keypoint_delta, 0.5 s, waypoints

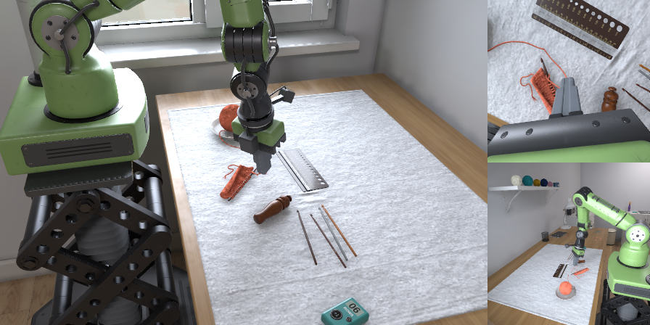R 45 533 781, 14 97 20, 82 0 -57, 0. Camera 584, 0 56 83, 100 0 0

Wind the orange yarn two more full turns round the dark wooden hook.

R532534519503499499501500497
